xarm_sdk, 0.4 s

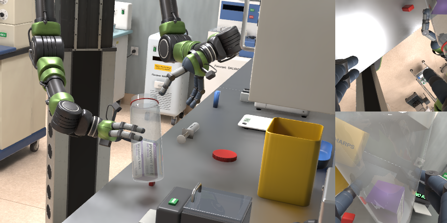R 685 -75 1053, 80 60 4, 50 -69 52, 79, tips 0 -54 145, 12 42 146, -12 43 147. L 560 85 1131, -14 -39 -91, 13 -92 38, 103, tips 0 61 145, 12 -59 146, -12 -59 147. Camera 2013 -704 1575, -85 44 -29, 44 89 8
right.set_servo_cartesian([684.9, -75.4, 1053.5, 86.0, -58.6, 130.4])
right.set_gripper_position(530)
right.move_thumb(0.0, -53.6, 145.3)
right.move_index(11.5, 41.5, 146.4)
right.move_middle(-11.5, 42.8, 146.8)
left.set_servo_cartesian([559.9, 85.4, 1131.5, 157.4, 10.2, 3.9])
left.set_gripper_position(692)
left.move_thumb(0.0, 60.6, 145.4)
left.move_index(11.5, -59.4, 146.4)
left.move_middle(-11.5, -59.1, 147.0)

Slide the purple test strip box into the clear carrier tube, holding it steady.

right.set_servo_cartesian([651.7, -101.9, 1048.4, 139.2, -74.3, 67.7])
right.set_gripper_position(430)
right.move_thumb(0.0, -40.8, 145.6)
right.move_index(11.5, 32.0, 146.4)
right.move_middle(-11.5, 34.3, 146.3)
left.set_servo_cartesian([542.1, 199.3, 1052.6, 169.5, -0.8, 2.6])
left.set_gripper_position(694)
left.move_thumb(0.0, 60.6, 145.3)
left.move_index(11.5, -59.1, 146.9)
left.move_middle(-11.5, -59.3, 146.9)
